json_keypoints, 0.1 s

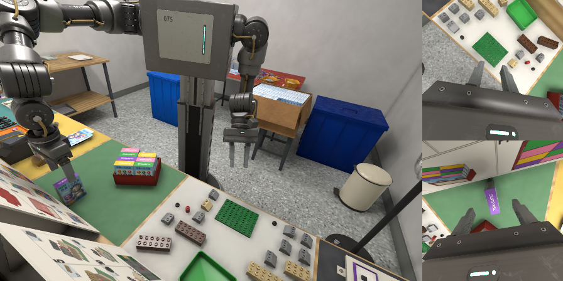R 589 -248 130, 0 0 -100, -30 -95 0, 82. L 423 287 159, 57 13 -81, 23 -97 1, 36. Base. Camera 935 256 592, -81 -11 -57, -20 98 8
{"right": {"points": [588.9, -247.6, 250.5, 603.9, -199.2, 130.3, 573.2, -296.7, 130.6]}, "left": {"points": [354.1, 270.7, 255.7, 429.2, 259.3, 158.7, 416.0, 314.1, 158.4]}, "base": [0.0, 0.0, 0.000]}

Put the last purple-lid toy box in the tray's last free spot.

{"right": {"points": [589.0, -247.6, 232.5, 597.9, -217.8, 112.3, 579.0, -278.1, 112.6]}, "left": {"points": [354.1, 270.4, 255.8, 429.3, 259.1, 158.7, 416.1, 313.8, 158.4]}}
